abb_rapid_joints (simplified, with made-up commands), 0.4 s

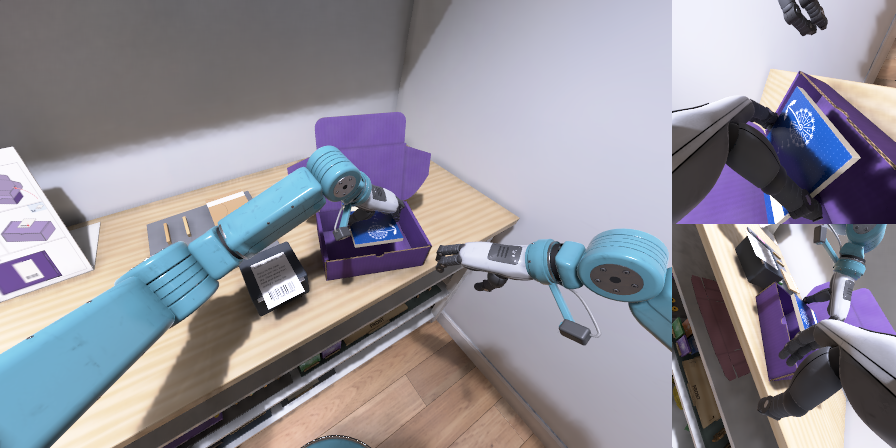R joints 12 59 -8 131 66 -60 -22, 431 -246 903, 27 -1 -96, 52 84 14, 60, tips 15 9 125, 21 84 126, 4 84 126. L joints 67 2 -57 78 43 -68 -23, 576 -84 911, 36 8 -93, -24 97 0, 96, tips 15 18 120, 21 -109 123, 5 -103 125. Torso joints 270. Base. Head 0 46. Camera 164 0 1326, 70 0 -72, 0 -100 0
T_ROB_R: MoveAbsJ [12.3,58.7,-8.1,131.4,65.7,-60.3,-22.1], v10, fine, tool0;
T_ROB_R: g_MoveTo 60.1;
T_ROB_R: Set_thumb [15.2,9.0,124.5];
T_ROB_R: Set_index [21.3,84.3,125.6];
T_ROB_R: Set_middle [4.4,83.8,125.6];
T_ROB_L: MoveAbsJ [67.4,1.9,-57.3,78.5,43.3,-67.6,-23.3], v10, fine, tool0;
T_ROB_L: g_MoveTo 96.0;
T_ROB_L: Set_thumb [15.2,18.3,120.0];
T_ROB_L: Set_index [20.9,-108.5,123.1];
T_ROB_L: Set_middle [4.6,-103.0,125.5];
Set_torso [269.8];
Set_base [0.0,0.0,0.0];
Set_head [0.0,45.9];

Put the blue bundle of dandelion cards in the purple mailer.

T_ROB_R: MoveAbsJ [12.2,58.7,-8.0,131.3,65.8,-60.2,-22.2], v10, fine, tool0;
T_ROB_R: g_MoveTo 59.8;
T_ROB_R: Set_thumb [15.3,8.9,124.5];
T_ROB_R: Set_index [21.2,83.9,125.6];
T_ROB_R: Set_middle [4.4,84.0,125.7];
T_ROB_L: MoveAbsJ [67.4,1.6,-57.4,77.8,43.1,-66.9,-23.9], v10, fine, tool0;
T_ROB_L: g_MoveTo 93.8;
T_ROB_L: Set_thumb [14.5,12.2,120.8];
T_ROB_L: Set_index [20.6,-101.5,125.7];
T_ROB_L: Set_middle [4.6,-99.7,125.6];
Set_base [-0.1,0.0,0.0];
